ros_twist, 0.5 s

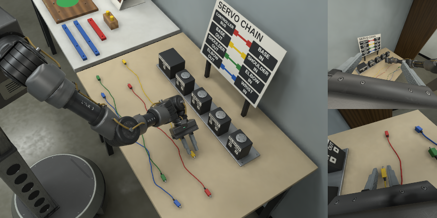R 450 -626 37, -23 -73 -64, -95 30 0, 26. L 401 38 653, 41 -87 -29, -91 -41 -5, 110. Camera -145 -1010 1199, 46 42 -78, 68 -73 0

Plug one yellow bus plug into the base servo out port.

right_twist: {linear: {x: 0.001, y: 0.001, z: -0.033}, angular: {x: 0.00, y: 0.00, z: 0.00}}
right_gripper: {position: 0.026}
left_twist: {linear: {x: 0.000, y: 0.000, z: 0.000}, angular: {x: 0.00, y: 0.00, z: 0.00}}
left_gripper: {position: 0.110}
